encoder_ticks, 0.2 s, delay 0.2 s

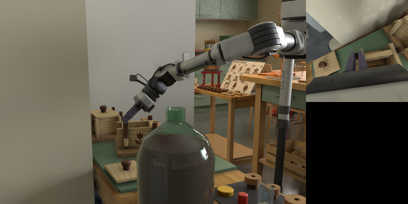R joints -30 96 111 94 131 44 -72, 907 -176 147, 67 -20 -71, -29 -96 0, 9. Torso joints 649. Base. Camera 1323 931 432, -43 -89 -18, -90 43 -1
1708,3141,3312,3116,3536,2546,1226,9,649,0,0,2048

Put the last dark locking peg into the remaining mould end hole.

1713,3128,3322,3109,3556,2541,1215,0,652,0,0,2048
